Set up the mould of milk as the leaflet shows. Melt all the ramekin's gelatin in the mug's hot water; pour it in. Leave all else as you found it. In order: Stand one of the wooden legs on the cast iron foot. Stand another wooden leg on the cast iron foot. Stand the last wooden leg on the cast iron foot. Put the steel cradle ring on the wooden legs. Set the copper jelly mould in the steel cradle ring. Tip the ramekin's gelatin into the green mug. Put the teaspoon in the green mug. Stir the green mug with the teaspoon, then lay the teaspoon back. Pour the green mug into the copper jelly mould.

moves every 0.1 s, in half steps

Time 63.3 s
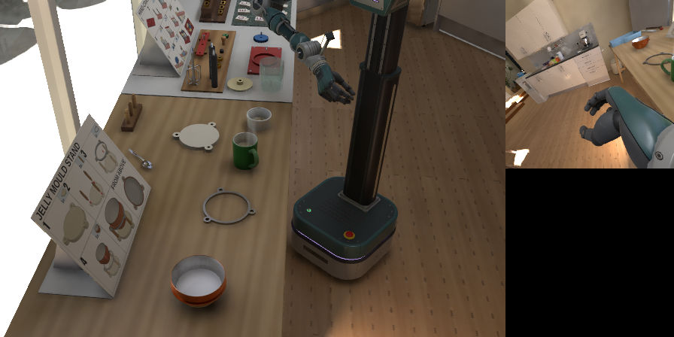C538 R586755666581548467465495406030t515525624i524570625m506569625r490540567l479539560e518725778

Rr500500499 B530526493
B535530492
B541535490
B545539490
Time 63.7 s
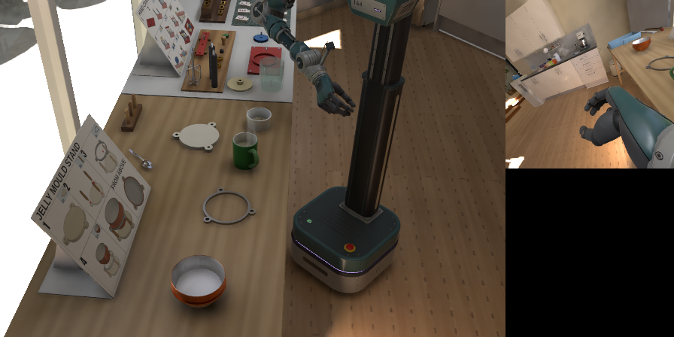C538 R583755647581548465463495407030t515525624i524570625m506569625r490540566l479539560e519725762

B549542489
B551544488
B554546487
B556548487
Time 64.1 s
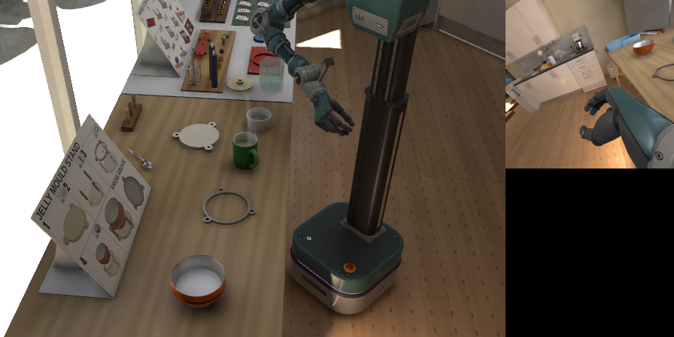C538 R578755619579548462460495409030t515525624i524570625m506569625r490540566l479539560e518725738

B557549487
B557549487
B556548487
B554547487
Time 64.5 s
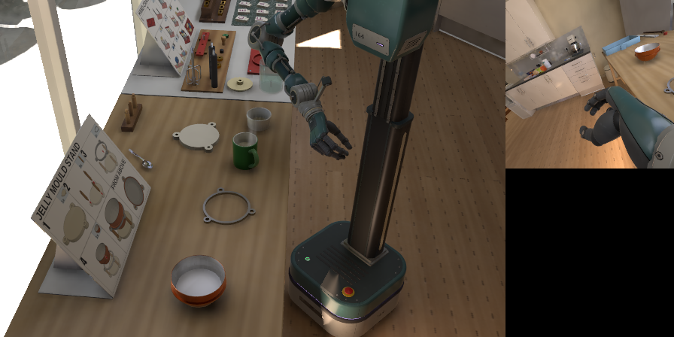C538 R572755590578548460456495410030t515525624i524570625m506569625r490540566l479539560e517725711

B552545487
B549542488
B545539490
B540535491
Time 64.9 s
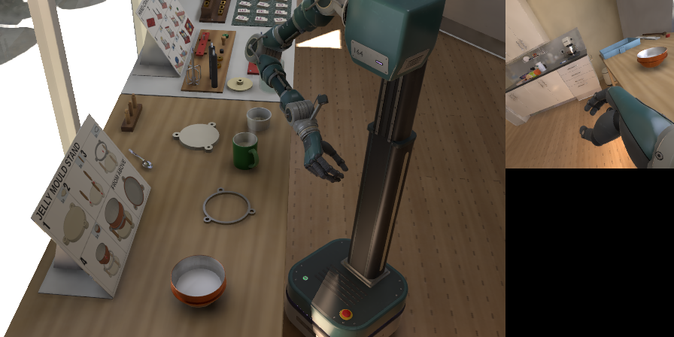C538 R566755565577548457453495412030t515525624i524570625m506569625r490540566l479539560e514725687

B535531492
B530525493
B524520494
B517515496
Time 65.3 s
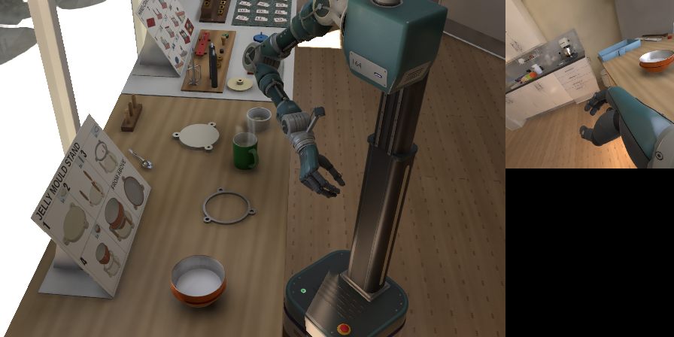C538 R562755551576548456452495413030t515525624i524570625m506569625r490540566l479539560e513725673

B510509497
hold
hold
hold
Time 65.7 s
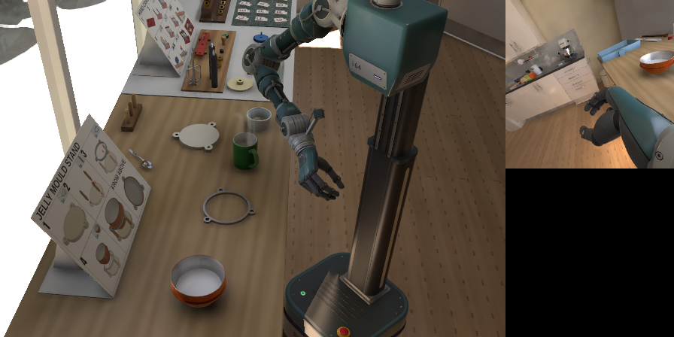C538 R562755549576548455451495413030t515525624i524570625m506569625r490540566l479539560e512725670

hold
hold
hold
hold
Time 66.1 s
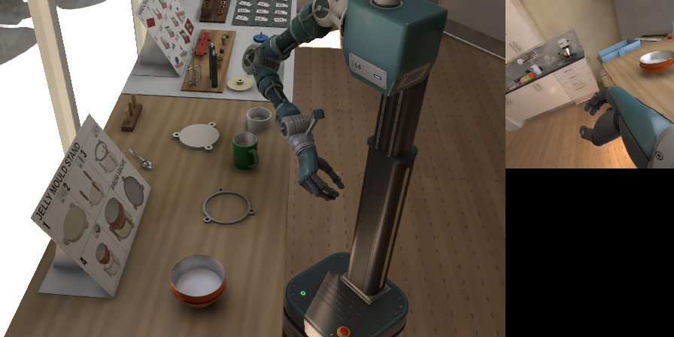C538 R562755549576548455451495413030t515525624i524570625m506569625r490540566l479539560e512725670

hold
R500500500
R480496503500502506500
R458494505500504511500
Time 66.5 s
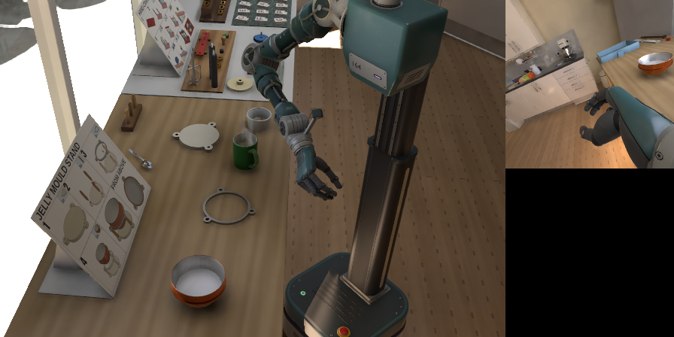C538 R559755549574550455451494413030t515525624i524570625m506569625r490540566l479539560e512724670

R426488511501506518500
R407486513501508521500
R394486517503510523500
R392486522504510524500
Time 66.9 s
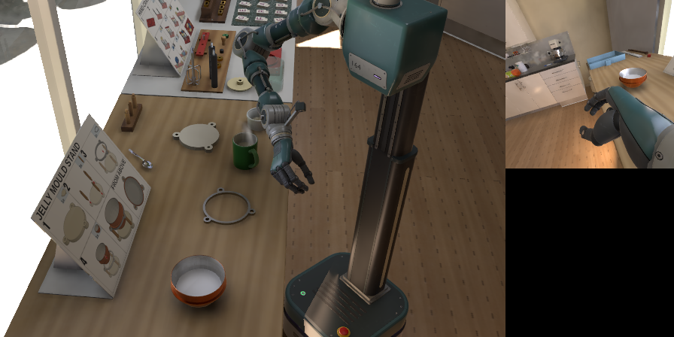C538 R539752552563560451447488416030t515525624i524570625m506569625r490540566l479539560e505715674

R392486524505512526500
R394486529505512526500
R395486533507512524500
R395486536508514523500
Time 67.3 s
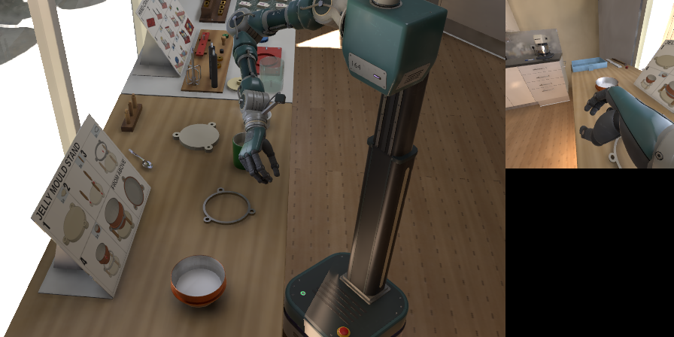C538 R515750559548572450443482420030t515525624i524570625m506569625r490540566l479539560e500702681

R398488539508514520500
R399490540508514520500
R399488546510516521500
R402488549511516520500
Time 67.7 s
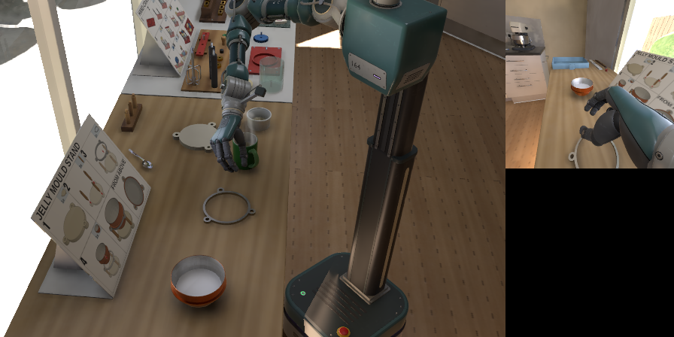C538 R493748568531581450437478425030t515525624i524570625m506569625r490540566l479539560e499691687

R405488554513516519500
R405490557514516517500
R407490560514516517500
R409490564515516516500
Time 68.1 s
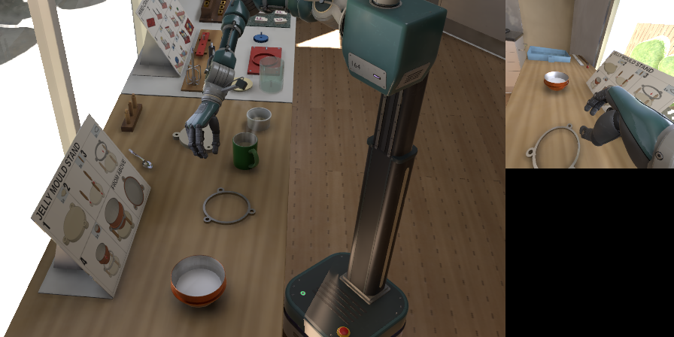C538 R473746580516588456432477430030t515525624i524570625m506569625r490540566l479539560e500681692

R413488568517516514500
R416488571518516516500
R419488571518516516500
R419488574518516513500
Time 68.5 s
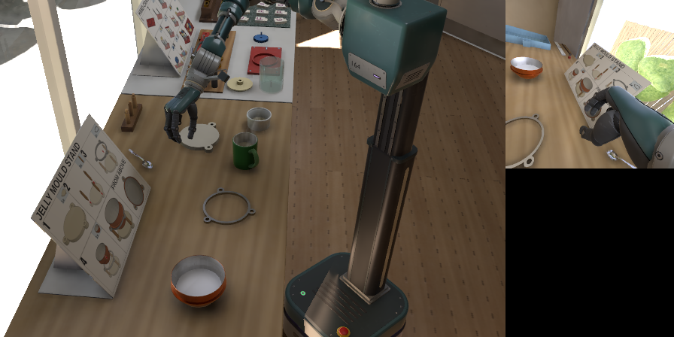C538 R454744595502594466427478436030t515525624i524570625m506569625r490540566l479539560e502673696

R419488577518516513500
R423488578520518514500
R427488580520518514500
R430486583521518513500
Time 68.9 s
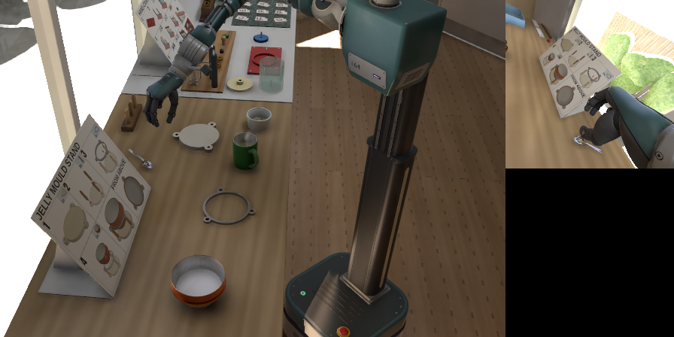C538 R437742612490597480421480442030t515525624i524570625m506569625r490540566l479539560e505669698

R431486587520518512500
R433486588518520510500
R435486591515520507500
R437486593514520503500
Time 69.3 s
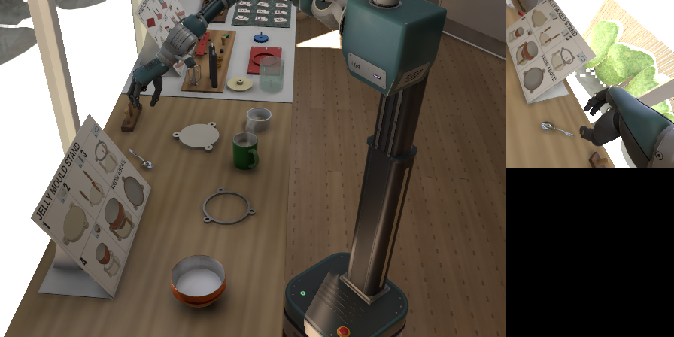C538 R422739631483598493415482451030t515525624i524570625m506569625r490540566l479539560e506666700

R438484594510520499500
R440482596509520494500
R442480598504522490500
R444480600502522487500
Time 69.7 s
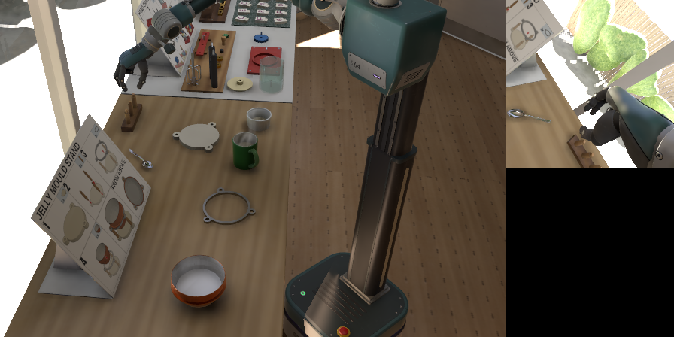C538 R410736652488599500408489464030t515525624i524570625m506569625r490540566l479539560e507665700

R445480598500522486500
R450480591500520486500
R461484572500518486500
R474488551499514490500
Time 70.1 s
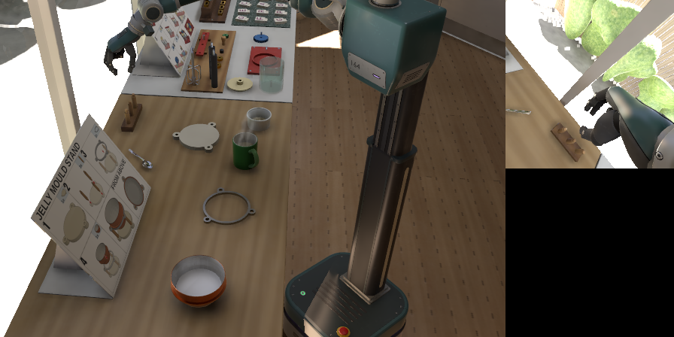C538 R400733669499600500403499476030t515525624i524570625m506569625r490540566l479539560e503669697

R488492525
R500494508501502499500
hold
hold
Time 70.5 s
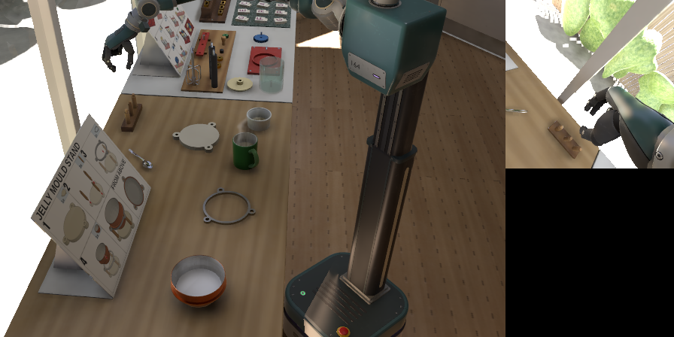C538 R399732671500600500402500478030t515525624i524570625m506569625r490540566l479539560e502670696

hold
hold
hold
hold
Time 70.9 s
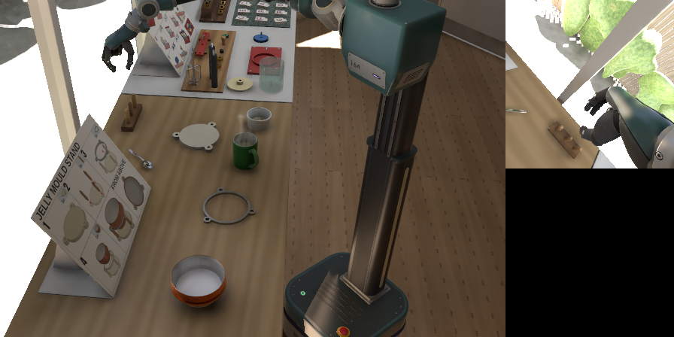C538 R399732671500600500402500478030t515525624i524570625m506569625r490540566l479539560e502670696

R504496499
hold
hold
hold
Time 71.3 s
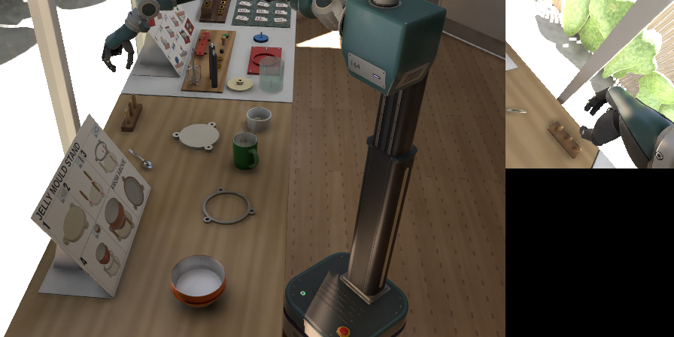C538 R399732671500600500402500478030t515525624i524570625m506569625r490540566l479539560e502670696

R504502499
R504514499e497520497
R504530499e497538497
R503544500e497554497
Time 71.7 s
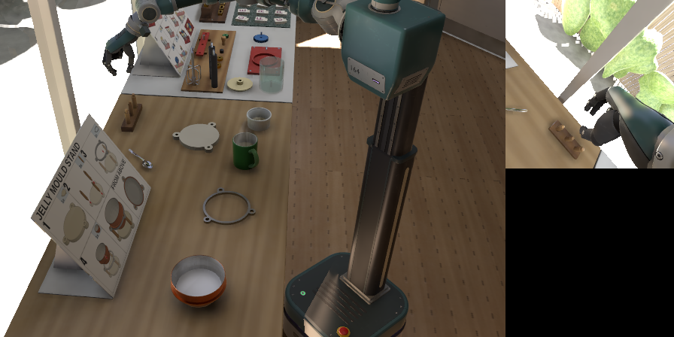C538 R399737671500600500402500478030t515525624i524570625m506569625r490540566l479539560e502673696

R503552500e497558497
R504560499e496558496
R504556499e496556496
R504550499e497554497
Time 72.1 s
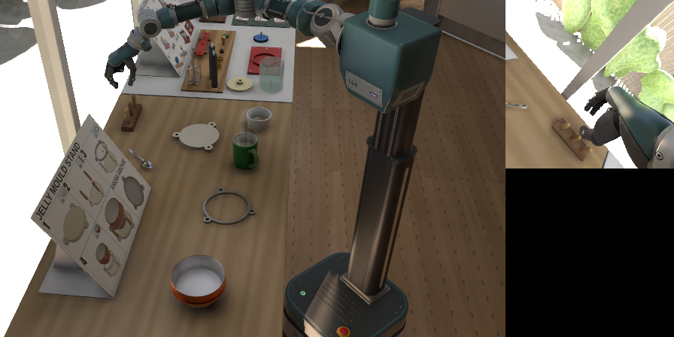C538 R399749671500600500402500478030t515525624i524570625m506569625r490540566l479539560e502684696

R504544499e497552497
R504538499e499550499
R504526499e499544499
hold
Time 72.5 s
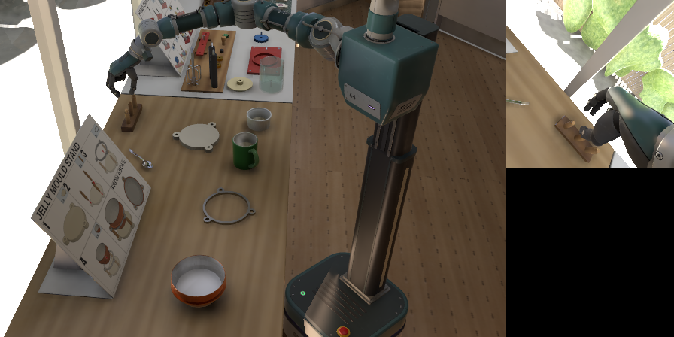C538 R399756671500600500402500478030t515525624i524570625m506569625r490540566l479539560e502693696

hold
hold
R504500499
hold
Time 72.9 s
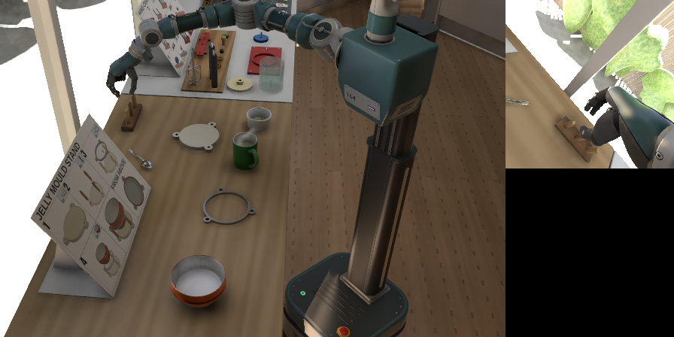C538 R399756671500600500402500478030t515525624i524570625m506569625r490540566l479539560e502694696

R503504500
R504518499
R503538497
R503558497
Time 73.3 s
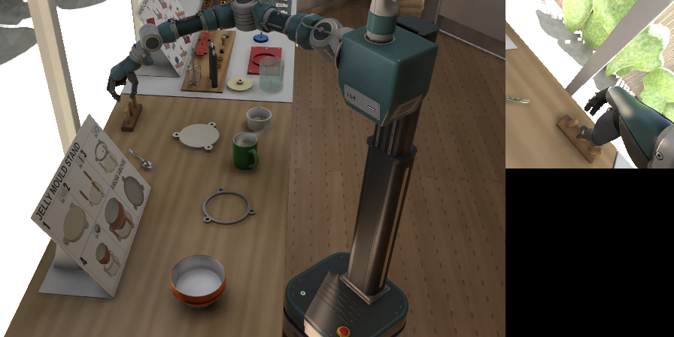C538 R399761671500600500402500478030t515525624i524570625m506569625r490540566l479539560e502695695

R501570496499498501500
R503570497
R504562499
R504548499500500500500
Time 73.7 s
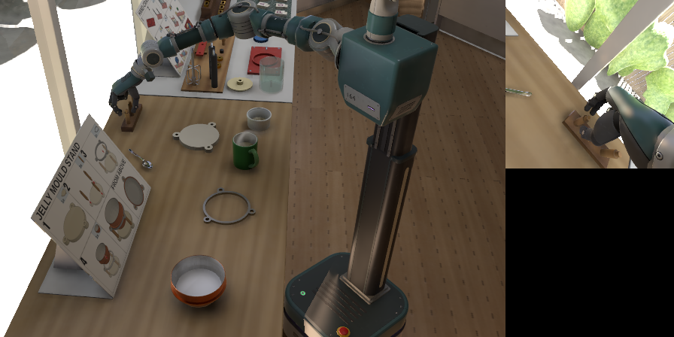C538 R399775671500600500403500477030t515525624i524570625m506569625r490540566l479539560e500700693

R504536499
R504518499
R504506499
hold
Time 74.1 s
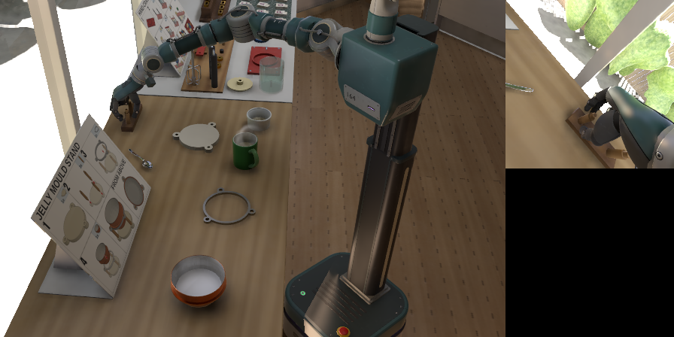C538 R399779671500600500403500477030t515525624i524570625m506569625r490540566l479539560e499703691

hold
Rt500503500i500496500m500497500
Rt500505500i500495500m500495500
Ri500495500m500495500
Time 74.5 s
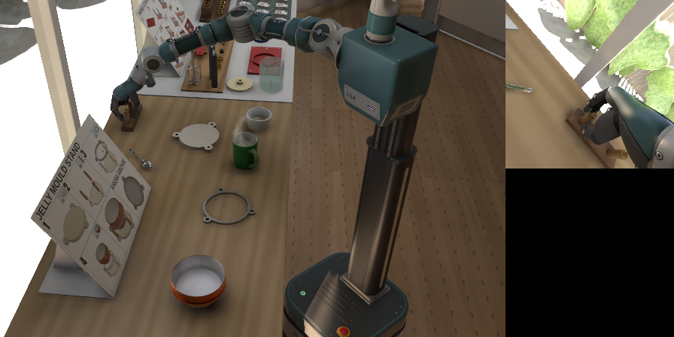C538 R399779671500600500403500477023t515528624i524566625m506565625r490540566l479539560e499703691

Rt500504500i500495500m500495500
Rt500504500i500495500m500495500
Rt500504500i500494500m500495500
Rt500504500i500494500m500495500
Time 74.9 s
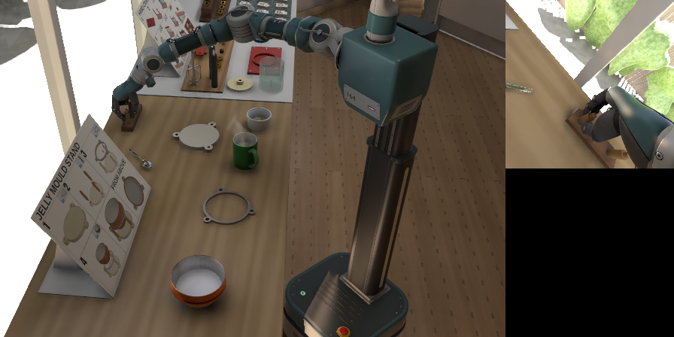C538 R399779671500600500403500477012t515532624i524560626m506559626r490540566l479539560e499703691

Rt500504500i500494500m500495500
Rt500499500i500500499m500495500
Rm500494500
Rt501505499i499495499m500499499l500500499
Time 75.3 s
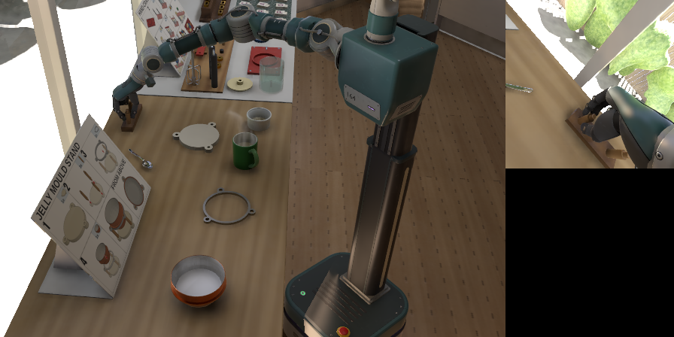C538 R399779671500600500403500477010t515531625i524559625m506554626r490540566l479539560e499703691

Rt501512497i499493499m500499498r500501498l500500498
Rt501510498m500501499r500500497l500500497
Rm500499499r500500497
Rt501507498r500500497l501500497
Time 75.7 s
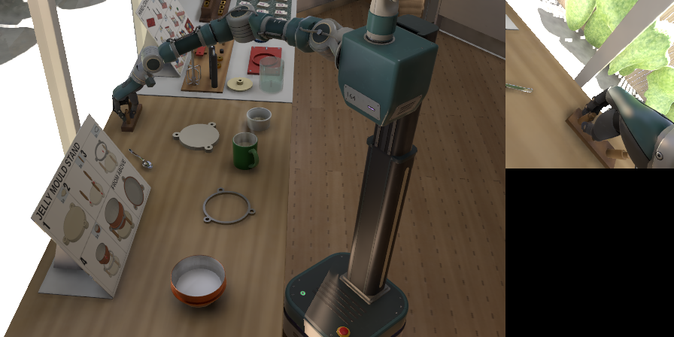C538 R399779671500600499403500477008t515534625i524558626m506555625r490540563l479539557e499703691

Rr500500497
Rr500500497l501501498
R504492499t502508498i498493498r500501498l500501498
R504472499r500501498
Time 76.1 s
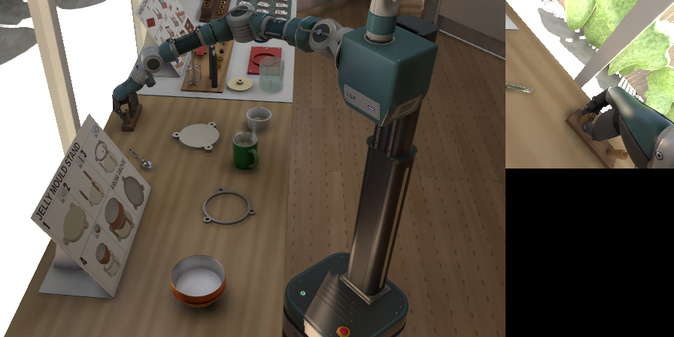C538 R399778671500600500403500477008t515534624i524558626m506555625r490541560l479540554e499703691

R509450497500502500500l500501499
R533434490500504500500r499501498l500501499
R560434481500508500500l500501499
R588454473500512500500t502509498i499492497
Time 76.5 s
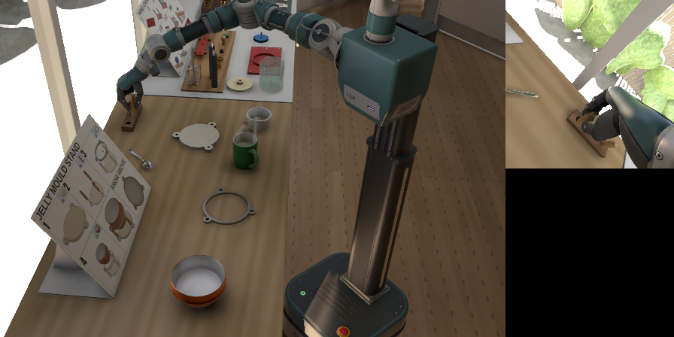C538 R406766668500600500402500481008t515534624i524558626m506555625r490541558l478541553e504694698

R606478466500516500500t502510497r500501499l500500499
R616492462499516499500i498492497
R616498462499516499500i498492497r500501498
R612504463499516499500l500501499
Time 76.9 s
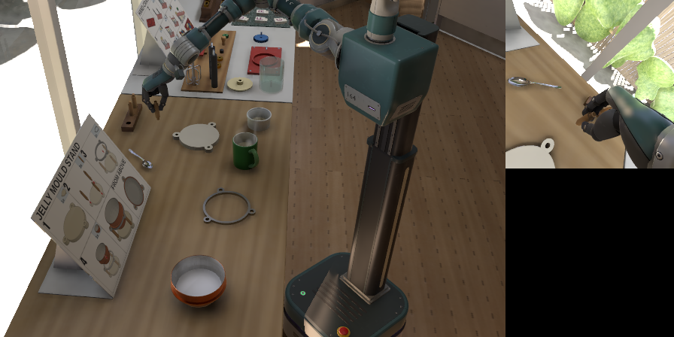C538 R429765661499600500400499492007t515534624i525558626m506555625r490542556l478541552e513679705

R602512467499516499500
R574520475499512499500
R545526483
R520520492
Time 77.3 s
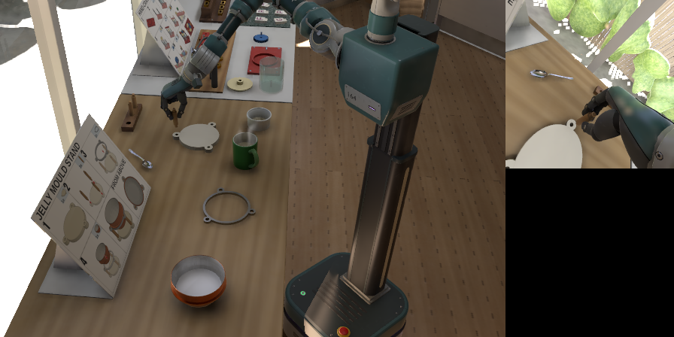C538 R442769657500600500400500499007t514534624i525558626m506555625r490543556l478542551e517675706

R509508497
R503500500500502500500
hold
hold
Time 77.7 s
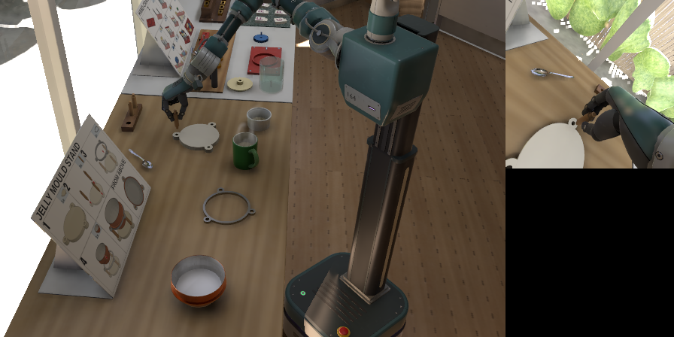C538 R442770657500600500400500500007t514534624i525558626m506555625r490543556l478542551e516675706

R500506497499500501500
R500516497497500503500
R500520497
R501520499
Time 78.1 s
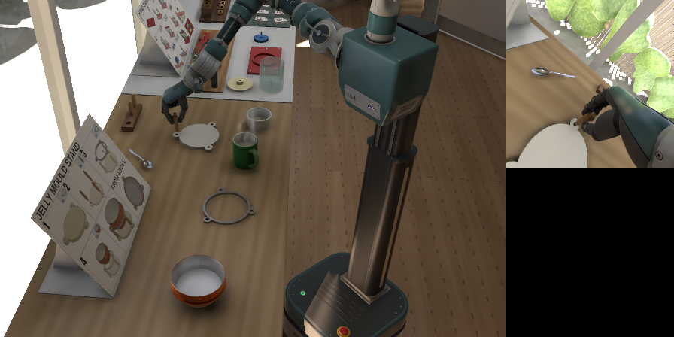C538 R441773657499600498400499500007t514534624i525558626m506555625r490543556l478542551e516677706

R501516499t503509498i498491497m500499500r500501500
R503512500
R503510500
R503510500
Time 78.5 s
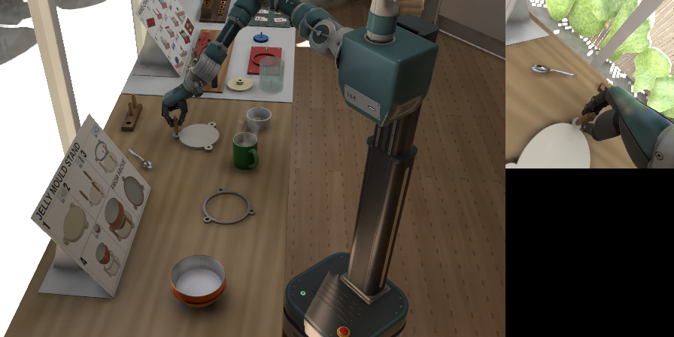C538 R441776657499600499400499500007t515534625i525557626m506555625r490543556l478542551e514678705

R503512500
R504510499
R503506497
hold
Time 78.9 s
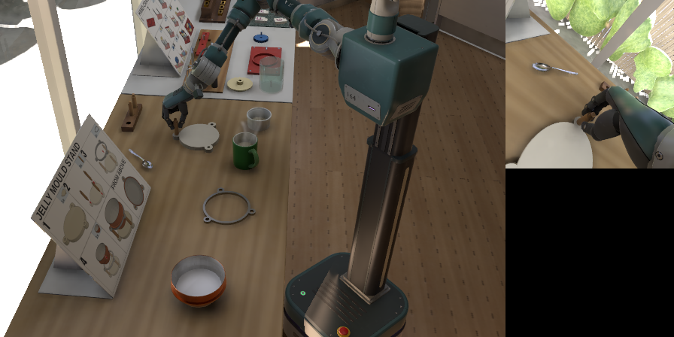C538 R441778657499600499400499500007t515534625i525557626m506555625r490543556l478542551e514680705

hold
R503498500
Rt502507498i498493498m500499500
R503500500t501502499i499498499m500499500
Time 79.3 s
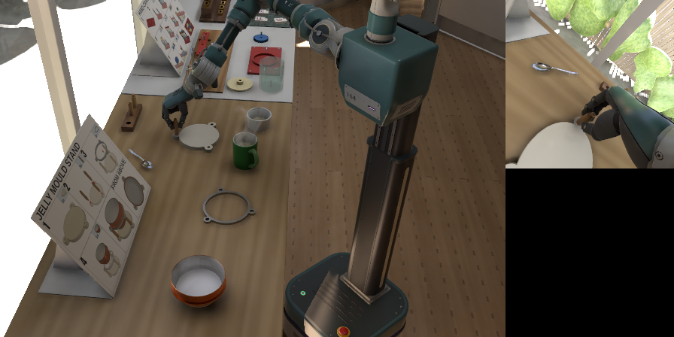C538 R441778657499600499400499500008t515534625i525558626m506555625r490543556l478542551e514680705

R503502500t500499500i500501500m500501500
Rt500499500i500501500m500502500
Rt500498500i500502500m500503500
Rt500498500i500502500m500503500
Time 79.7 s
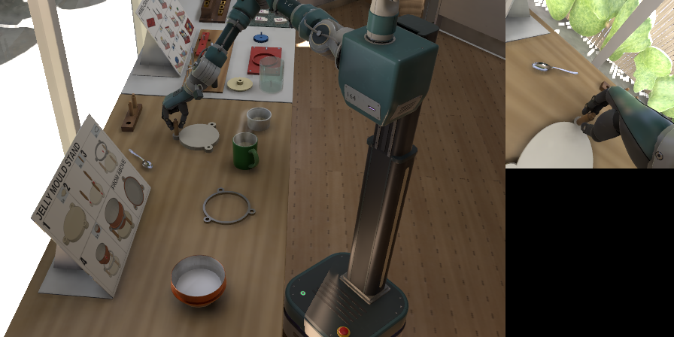C538 R441778657499600499400499500012t515531625i525560626m506557625r490543556l478542551e514680705

Rt500495500i500506500m500507500r500499501l500499501
Rt500491500i499510499m500512500r500500503l500500503
Rt500494500r500499504l500499504
Ri499504499r500499503l501498506
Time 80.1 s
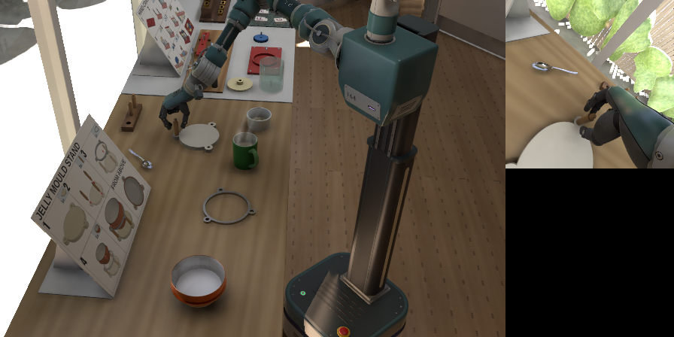C538 R442778657499600499400499500030t514524625i524569625m506568625r490542560l478541554e514680705

Rr500497504
R501494499r500498504l501500502
R503476500r500498503l500500502
R503454500r500500502
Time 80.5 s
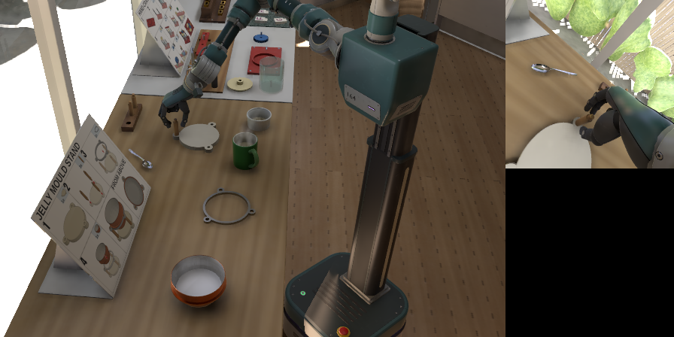C538 R441775657499600499400499500031t514524625i524569625m506569625r490539564l478540559e514679705

R496428504500500503500r500500502
R486416511501500507500l501499501
R459430529504504518500
R432458545507506527500
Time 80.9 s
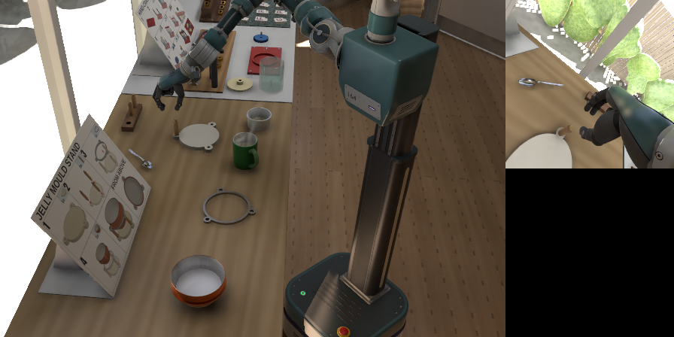C538 R435761661490600500401490502031t514524625i524569625m506569625r490540565l479539560e519672707

R412484556505506526500r500501501
R409498558505506517500
R407504560503508503500
R405506560499508490500
